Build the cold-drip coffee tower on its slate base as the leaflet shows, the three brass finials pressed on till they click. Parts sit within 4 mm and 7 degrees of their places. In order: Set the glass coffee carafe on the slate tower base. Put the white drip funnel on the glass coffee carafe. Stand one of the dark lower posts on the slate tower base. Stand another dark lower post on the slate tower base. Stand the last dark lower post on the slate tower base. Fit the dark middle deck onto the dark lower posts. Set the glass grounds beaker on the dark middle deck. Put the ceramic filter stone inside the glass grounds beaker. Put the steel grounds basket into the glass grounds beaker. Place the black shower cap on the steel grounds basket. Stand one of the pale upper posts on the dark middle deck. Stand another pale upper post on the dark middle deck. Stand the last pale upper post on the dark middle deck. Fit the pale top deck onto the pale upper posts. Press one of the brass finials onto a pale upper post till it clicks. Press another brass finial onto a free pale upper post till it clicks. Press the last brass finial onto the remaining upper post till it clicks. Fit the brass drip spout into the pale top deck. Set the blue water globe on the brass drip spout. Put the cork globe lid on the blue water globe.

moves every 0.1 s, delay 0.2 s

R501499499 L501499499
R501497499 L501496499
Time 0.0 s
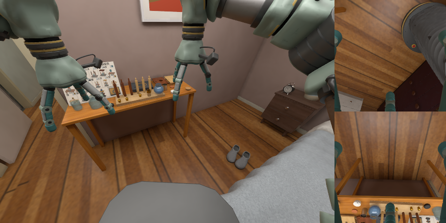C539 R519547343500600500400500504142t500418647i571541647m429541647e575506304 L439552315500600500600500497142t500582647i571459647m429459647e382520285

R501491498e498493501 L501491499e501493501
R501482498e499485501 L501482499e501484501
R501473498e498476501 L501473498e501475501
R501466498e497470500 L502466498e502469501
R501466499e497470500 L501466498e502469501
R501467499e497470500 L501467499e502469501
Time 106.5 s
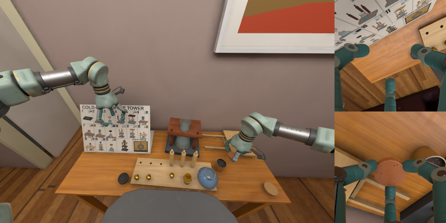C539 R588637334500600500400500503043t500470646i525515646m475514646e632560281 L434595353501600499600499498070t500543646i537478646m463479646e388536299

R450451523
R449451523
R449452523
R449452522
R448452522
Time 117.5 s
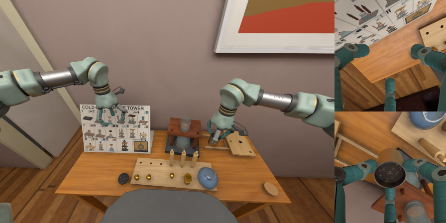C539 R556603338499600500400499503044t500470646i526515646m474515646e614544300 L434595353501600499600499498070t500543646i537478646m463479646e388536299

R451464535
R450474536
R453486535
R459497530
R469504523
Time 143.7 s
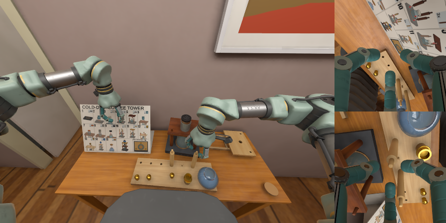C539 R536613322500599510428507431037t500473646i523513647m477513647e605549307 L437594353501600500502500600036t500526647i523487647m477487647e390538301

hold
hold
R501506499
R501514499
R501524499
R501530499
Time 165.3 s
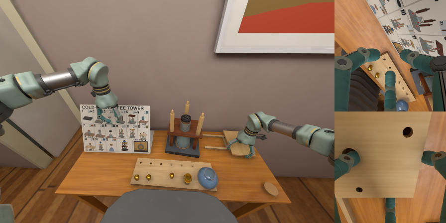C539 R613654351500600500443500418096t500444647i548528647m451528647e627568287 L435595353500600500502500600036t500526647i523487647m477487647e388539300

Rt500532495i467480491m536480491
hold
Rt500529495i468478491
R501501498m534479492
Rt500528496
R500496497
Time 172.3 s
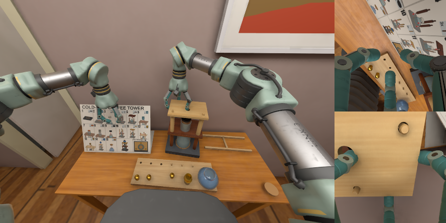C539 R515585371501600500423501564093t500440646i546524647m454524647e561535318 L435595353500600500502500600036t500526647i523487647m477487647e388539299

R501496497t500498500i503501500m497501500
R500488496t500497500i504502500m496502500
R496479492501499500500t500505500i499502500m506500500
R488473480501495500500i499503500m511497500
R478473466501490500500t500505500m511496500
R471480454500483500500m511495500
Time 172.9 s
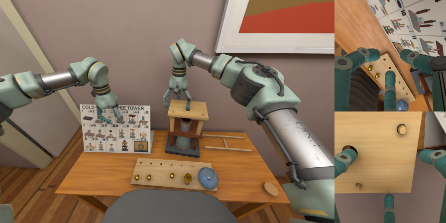C539 R513580369501600500423500563094t500442646i549527647m456525647e561532317 L435595353500600500502500600036t500526647i523487647m477487647e388539299

R467489448499479500500m511494500
R469502448499476500500m511494500
R473514451499475501500m511494500
R481527455500475501500t500508500i491495500m507496498
R488537458499475501500t500521498i476486496m517490492
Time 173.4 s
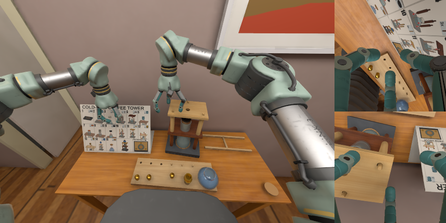C539 R502576353501600500410501543082t500443646i548528647m470517647e562529316 L435595353501600500502500600036t500526647i523487647m477487647e388539300

R497545461500475500500t500508500i495497500m502498500
R503550463499475500500t500509500i495497500
R508554463500475500500t500510501i493496501m495503504
R511556464499475501500
R512557463500475501500t500511500i490494500
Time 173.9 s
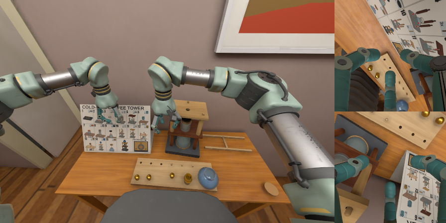C539 R499595335501600500400501505053t500461646i534520646m477513646e567541319 L435595353500600500502500600036t500526647i523487647m477487647e388539300

R513557464500475501500t500507498i492495497m509495496
R514558463500475500500t500516494i480488491m521488489
R514559464500476500500t500502500i497499500m502499499
R513559464500478500500t500508498i490494497m507496497
R512558466500481500500t500495504i508505505m487507506
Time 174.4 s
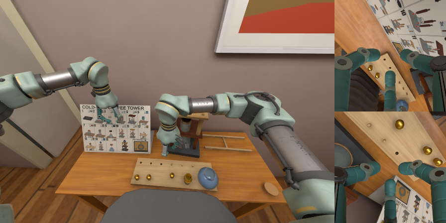C539 R503617322500600501404500474019t500478643i516509642m489506641e573553319 L435595353500600500502500600036t500526647i523487647m477487647e388539300

R511551471500486500500
R509543477
R506531485500496500500
R504520490t500499500m498501500
R502510495
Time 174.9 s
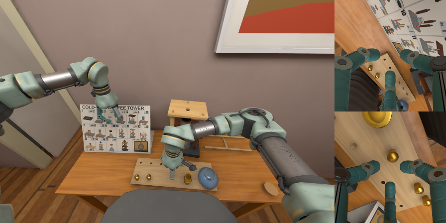C539 R508640310500600500412500453036t500474647i522513647m478513647e576570318 L435595353500600500502500600036t500526647i523487647m477487647e388539300

hold
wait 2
R501500500
R501507500499500500500
R501515501
R501518500
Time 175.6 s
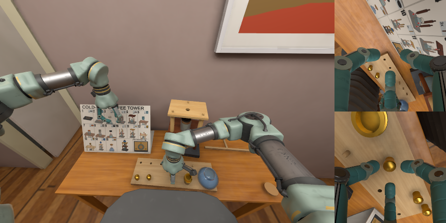C539 R508643309500600500412500452037t500473647i523513647m477513646e577573317 L435595353500600500502500600036t500526647i523487647m477487647e388539300

R500516500t500505500i496498500m503498500
R500510499t500512500i490494500m510495500
R500505499m510495500
R501502499t500505498i494496497m506497498
Rt500515492i481489488m518489489
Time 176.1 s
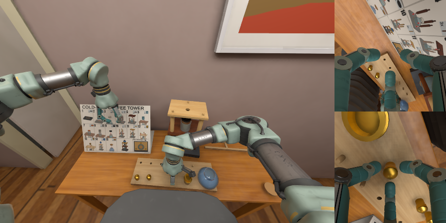C539 R508649309500600499412500452029t500478647i519511647m480511647e576577316 L435595353500600500502500600036t500526647i523487647m477487647e388539300

Rt500525484i469482476m530483477
Rt500530480i464480469m535480470
Rt500530480i464479469m535480470
Rt500530480i464479468m536480469
Rt500530479i463478466m536479467
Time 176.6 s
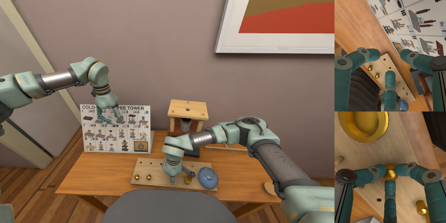C539 R508650309500600499412500452016t500485645i514508645m486508645e576577316 L435595353500600500502500600036t500526647i523487647m477487647e388539300

Rm537479467
R501493500t500532478i462477464m538478465
R501484501
R503468505
R505452510
R508439515
R510433520
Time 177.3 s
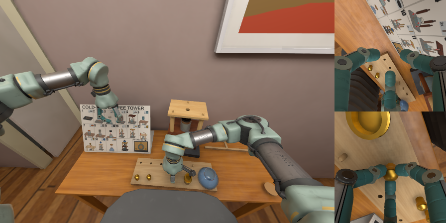C539 R508646310500600499412500452015t500485645i514508645m486508645e577575317 L435595353500600500502500600036t500526647i523487647m477487647e388539300

R511431522
R512431525
R512431525
R512431526
R512432527
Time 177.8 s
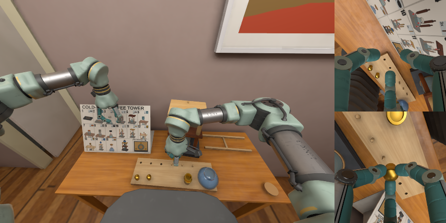C539 R512621318500600500412500452015t500485645i514508645m486508645e581556317 L435595353500600500502500600036t500526647i523487647m477487647e388539300

R513433528
R513434529
R514435531
R514439536
R516446543
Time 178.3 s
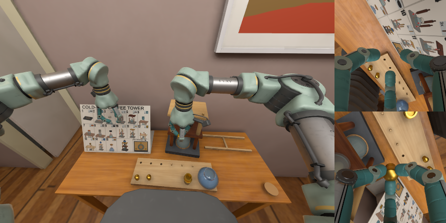C539 R517591331500600499412500452015t500485645i514508645m486508645e585533313 L435595353500600500502500600036t500526647i523487647m477487647e388539300

R517457551
R519470559
R519483564
R519493566
R518500560
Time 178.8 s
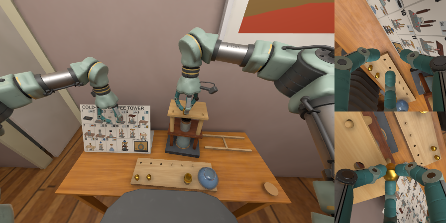C539 R523572351500600499412499452015t500485645i514508645m486508645e579522311 L435595353500600500502500600036t500526647i523487647m477487647e388539300

R516505551
R512508538
R509508526
R505506514
hold
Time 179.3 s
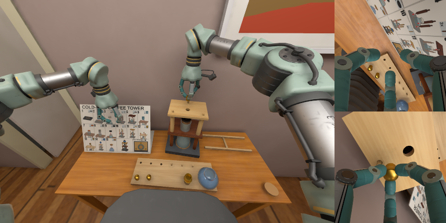C539 R528573372500600498412499452015t500485645i514508645m486508645e568523314 L435595353500600500502500600036t500526647i523487647m477487647e388539299

hold
hold
R501499498
hold
hold
hold
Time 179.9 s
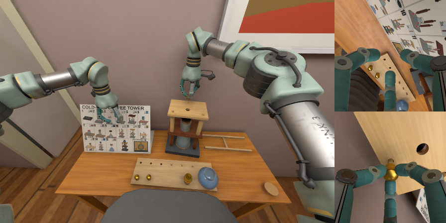C539 R529574376500600499412500452015t500485645i514508645m486508645e564525315 L435595353500600500502500600036t500526647i523487647m477487647e388539299

R502501497
R503503497500500501500
R503505497
R502506498
R501506498
R501506498
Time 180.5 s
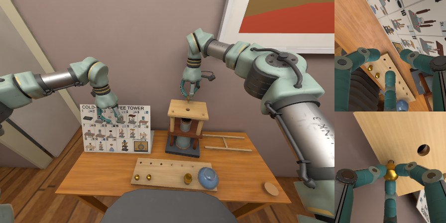C539 R530576376499600499412499452015t500485645i514508645m486508645e565526315 L435595353500600500502500600036t500526647i523487647m477487647e388539299

R501506497
R502507497
R502507497
R502507498
R501506498
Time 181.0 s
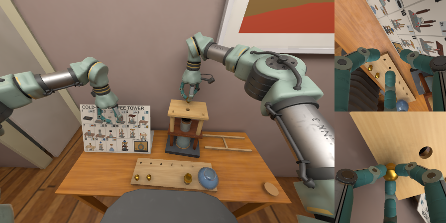C539 R530579376499600499412499452015t500485645i514508645m486508645e567528316 L435595353500600500502500600036t500526647i523487647m477487647e388539299

hold
R501499498
hold
hold
hold
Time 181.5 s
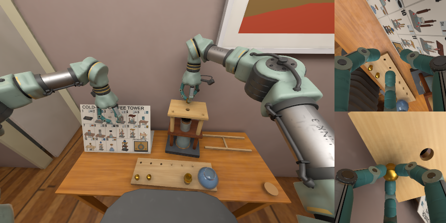C539 R530580376499600499412499452015t500485645i514508645m486508645e567528316 L435595353501600500502500600036t500526647i523487647m477487647e388539300

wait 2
R501500498
R501503498
R501505498
R501507498
R501510498
R501512499
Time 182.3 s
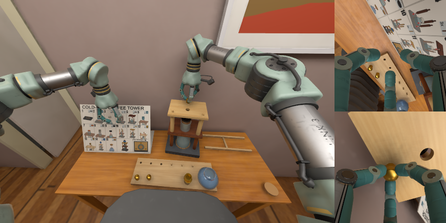C539 R530580376499600500412499452015t500485645i514508645m486508645e567528316 L435595353500600500502500600036t500526647i523487647m477487647e388539300

R501514499
R501516499
R501518499
R501520499
R502521499
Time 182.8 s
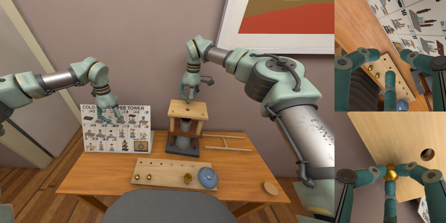C539 R530580377499600500412499452015t500486645i514508645m486508645e567529317 L435595354501600500502499600036t500526647i523487647m477487647e388539300

R502500499499500500500
hold
R501500500
hold
hold
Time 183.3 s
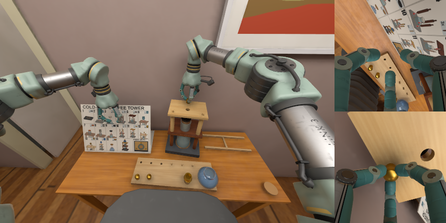C539 R530580377499600500412499452015t500486645i514508645m486508645e567529317 L435595354500600500502500600036t500526647i523487647m477487647e388539301

hold
hold
hold
Rt500530479i463478466m536479467
R501501498t500516491i479488487m520488487 L497499499
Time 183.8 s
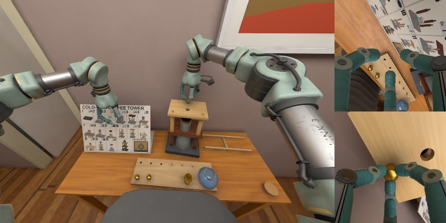C539 R530580376499600500412499452015t500486645i514508645m486508645e567528316 L435595353500600500502500600036t500526647i523487647m477487647e388539300

R501500497500499500500t500499500i499500500m501500500 L491498499
Rt500498500i501501500m499501500 L484498499
R501499498t500498500i502501500m498501500 L480497499
Rt500497500i502501500m498501500 L482498499500500501500
R501498498t500494500i505503500m495503500 L486498499
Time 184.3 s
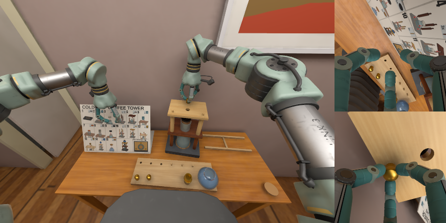C539 R530580376499600500412499452020t500483645i516510646m484509645e567528316 L431595353501600500502500600036t500526647i523487647m477487647e386539298

R501493498t500493501i506503501m494503501 L492498498
R501484497m496502501
R497476490m498501501
R491472478t500498501m498501501
R483478462
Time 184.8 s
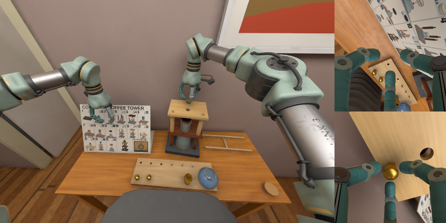C539 R530577376499600500412499452034t500475646i522513646m478512646e566526315 L426594353500600500502500600036t500526647i523487647m477487647e384538296

R476486449m499501500
R471497440t500499500 L501498499
R467504436
R466513436
R466520438
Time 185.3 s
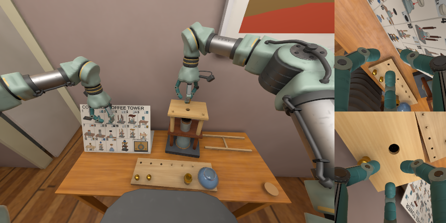C539 R521571360499600500412500452037t500474647i522513646m477513647e574521312 L426594353500600500502500600036t500526647i523487647m477487647e384538296

R466530444499500500500
R467539450
R469547457
R470553461
R471555465i501500500
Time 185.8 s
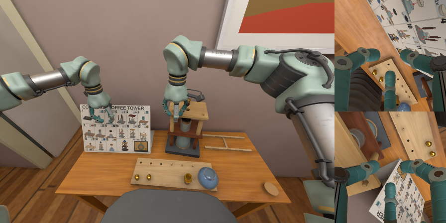C539 R508580339500600500412500452037t500473647i522513646m477513647e575526314 L426594353500600500502500600036t500526647i523487647m477487647e384538296

R471557466500500500500
R471558468
R471559468
R472559468
R472559469
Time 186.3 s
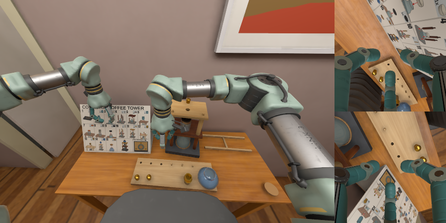C539 R495605323500600500412500452037t500473647i523513647m477513647e564545320 L426594353500600500502500600036t500526647i523487647m477487647e385538296

R474558470
R475558472
R478553476
R482546481
R487535487
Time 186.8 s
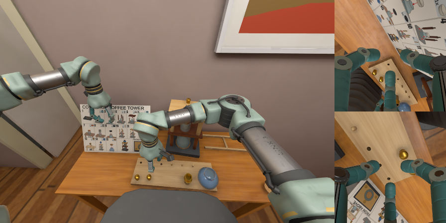C539 R484630311500600500412500452037t500473647i523513647m477513647e551563320 L426594353500600500502500600036t500526647i523487647m477487647e385538296

R493524492
R497514495
R499506497
hold
hold
